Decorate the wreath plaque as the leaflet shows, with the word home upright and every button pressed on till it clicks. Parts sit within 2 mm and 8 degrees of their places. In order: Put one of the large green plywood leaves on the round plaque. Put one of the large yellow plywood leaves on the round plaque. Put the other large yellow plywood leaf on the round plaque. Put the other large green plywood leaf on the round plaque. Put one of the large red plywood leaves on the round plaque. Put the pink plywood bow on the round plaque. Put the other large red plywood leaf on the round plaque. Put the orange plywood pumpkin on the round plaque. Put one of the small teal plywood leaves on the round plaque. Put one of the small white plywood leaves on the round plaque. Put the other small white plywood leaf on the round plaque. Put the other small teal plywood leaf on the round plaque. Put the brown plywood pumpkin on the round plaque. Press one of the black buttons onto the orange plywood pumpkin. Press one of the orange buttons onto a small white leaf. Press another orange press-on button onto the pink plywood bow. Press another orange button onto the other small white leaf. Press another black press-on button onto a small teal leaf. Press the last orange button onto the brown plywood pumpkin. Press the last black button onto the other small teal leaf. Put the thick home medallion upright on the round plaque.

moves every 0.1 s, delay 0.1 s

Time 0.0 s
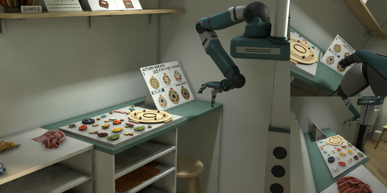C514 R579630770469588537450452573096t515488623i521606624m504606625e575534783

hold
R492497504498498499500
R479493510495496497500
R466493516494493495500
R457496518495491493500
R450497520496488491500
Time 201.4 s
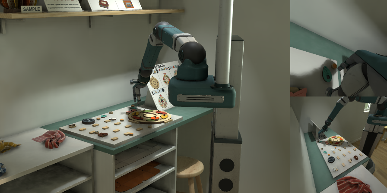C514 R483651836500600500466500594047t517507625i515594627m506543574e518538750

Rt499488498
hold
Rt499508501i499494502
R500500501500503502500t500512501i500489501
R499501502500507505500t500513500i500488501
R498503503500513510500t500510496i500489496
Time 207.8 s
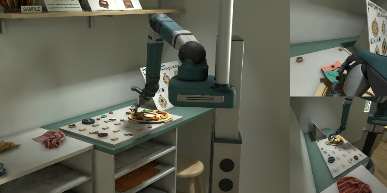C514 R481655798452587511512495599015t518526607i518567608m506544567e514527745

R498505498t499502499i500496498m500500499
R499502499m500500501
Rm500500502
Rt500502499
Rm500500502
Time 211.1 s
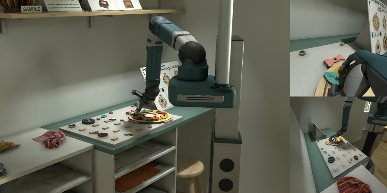C514 R481660796451587509513496599024t517520607i517573607m506543574e513531746

R500485500
R500486500
R500491500
hold
hold
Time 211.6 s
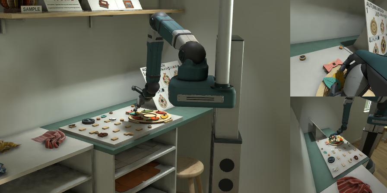C514 R481654796451587509513496599024t517520607i517573607m506543574e514525744

hold
Rt503502501i500503502m500500501
Rt525516503i499519508m499499515
Rt544535496i501546504m497529545
Rt545553482i505555494m497582543
Rt523560470i508541487m499601512
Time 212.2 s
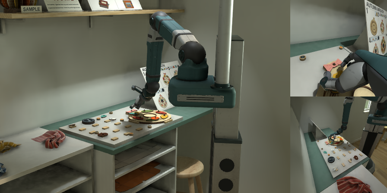C514 R481654796451587509513496599025t553542608i516608615m504556610e514525744

Rt496552469i509521488m501574485
Rt488530481i506511491
Rt493510492i502502498m500507494
Rt496494506i494479517m499481511
Rt493479513i491446528m499433515
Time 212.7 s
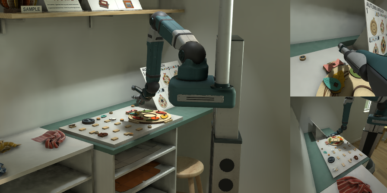C514 R481654796451587509513496599027t561601574i525639602m504647609e514525744

Rt482466513i492420521m501405483
Rt470458502i497436507m503425457
Rt471464494i501462498m502466458
Rt481477494i501488498m501492480
Rt490488497i500496499m500498493
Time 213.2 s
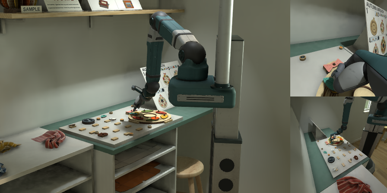C514 R481654796451587509513496599000t528552584i517554626m506544581e514525744

Rt497497498i500498500m500500495
R496499498500499499500t498498499i500496499
R490499494500496498500t498499498i500497499
R478499489500492496500
R465499482501486494500
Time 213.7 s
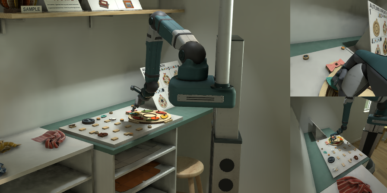C514 R478654794453588508509496600000t521545580i517549625m506544575e513525743

R455498478502482492500
R450497475502481492500
R448497473502480492500
R448498472502480491500
R447498472502480492500
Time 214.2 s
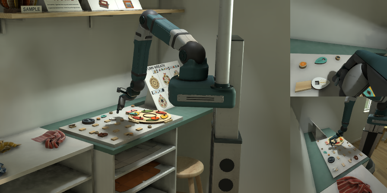C514 R455653781465594497476494597000t521544580i517548625m506544575e501523735

R447498472502480492500
R447498472503480492500
R447498472503480492500
R447498471504480493500
R447497470504480493500
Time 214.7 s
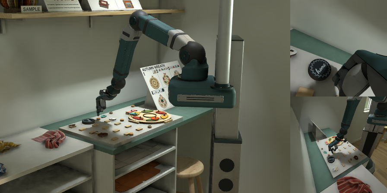C514 R429652767482598493442495581000t521544580i517548625m506544575e489523725

R447497470504481493500
R447498471504481494500
R448499471504482494500
R449498472504482494500
R458498476504485495500
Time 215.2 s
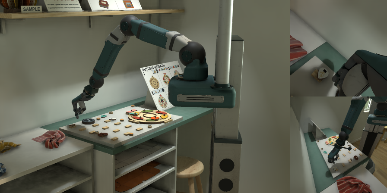C514 R406652753494600496419498559000t521544580i517548625m506544575e478529714

R470498482503490497500
R483499489501494499500
R493500495
hold
hold
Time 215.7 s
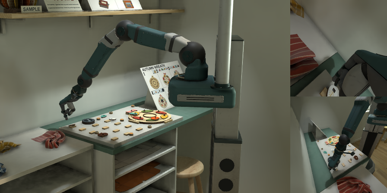C514 R392651745500600500410500545000t521544580i517548625m506544575e474534709

hold
R500508500
R501516500500500500500
R501521500
R501520500
R501515500
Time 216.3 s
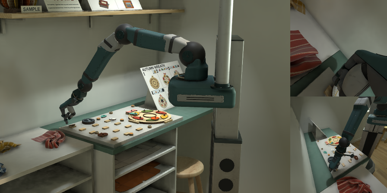C514 R393656745500600500411501545000t521544580i517548625m506544575e473538709

R501509501
R502504502
R503500504500501501500
R504499506
R506500507500502500500
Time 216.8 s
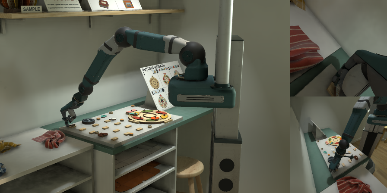C514 R393661746500600500411500546000t521544580i517548625m506544575e472542710

R507500508
R507500508500502500500
R507500508500502500500
R507500509500502500500
R508500509
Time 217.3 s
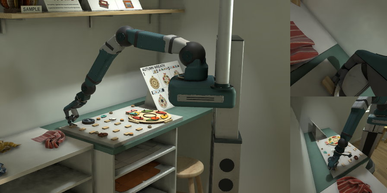C514 R397661750500600500412500548000t521544580i517548625m506544575e474541712

R508500508500502500500
R508500506
R509500504500501500500
R508500502
R506499502500501500500
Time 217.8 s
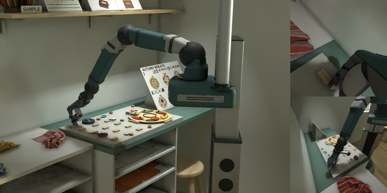C514 R401661754500600500414500551000t521544580i517548625m506544575e475540714

R502498501
R498496500500500500500
R497490499
R499483500
R500478500
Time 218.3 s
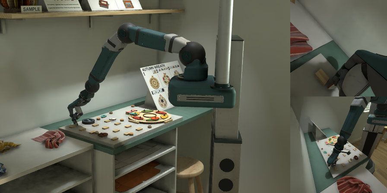C514 R401658754500600500414500551000t521544580i517548625m506544575e476537714

R501478500
R500486500
hold
hold
hold
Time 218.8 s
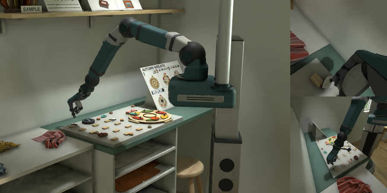C514 R401651754500600500414500551000t521544580i517548625m506544575e477531713

hold
R511499506498502496500
R521498512495504493500
R526497514494505491500
R525497513494504492500
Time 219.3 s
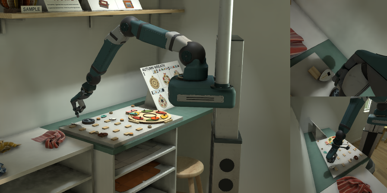C514 R407651757506600496416507554000t521544580i517548625m506544575e479530715

R516498509497502494500
hold
hold
hold
R493500499501499502500
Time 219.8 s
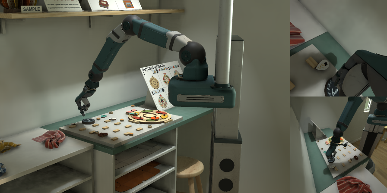C514 R412650760513599492418515555000t521544580i517548625m506544575e481528717

R482501498502498504500
R467502496504497506500
R457502494505495508500
R462502494505496507500
R474501496503497506500
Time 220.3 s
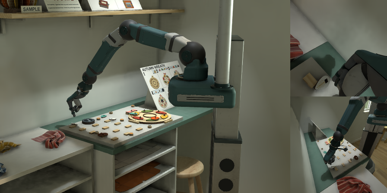C514 R398651758504600498414505551000t521544580i517548625m506544575e477534715

R487500498
R495500499
hold
hold
R500508499
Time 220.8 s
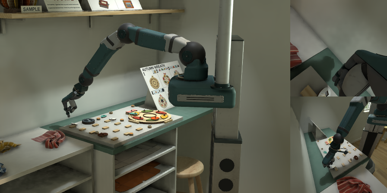C514 R393651757500600500414500550000t521544580i517548625m506544575e475538714

R500517499
R500522499
R500520500
R501515500
R501509500
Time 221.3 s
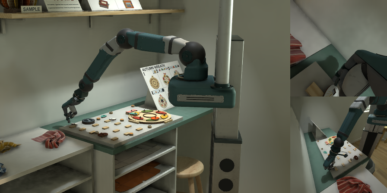C514 R393660757500600500414501550000t521544580i517548625m506544575e474544714

R502503500
R505501500
R507500501500500500500
R509500501500501500500
R510500500
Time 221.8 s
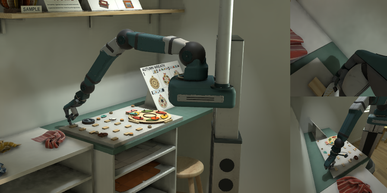C514 R395661757500600500414500550000t521544580i517548625m506544575e474545715

R510499500
R510500501500501500500
R510500501
R510500501500501500500
R510500500
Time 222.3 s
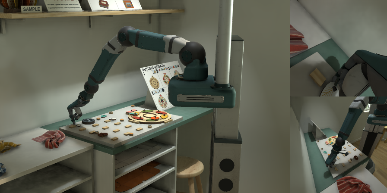C514 R400661757500600500415500552000t521544580i517548625m506544575e475541716

R508500500500501500500
R506500500
R501498501
R498496500
R497490500
